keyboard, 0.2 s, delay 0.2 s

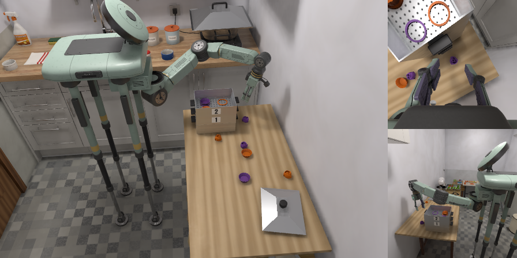R 266 996 1403, -22 97 11, 50 1 87, 56. Base. Camera 1311, -3 66 75, 100 4 0

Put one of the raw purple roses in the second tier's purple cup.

> f37
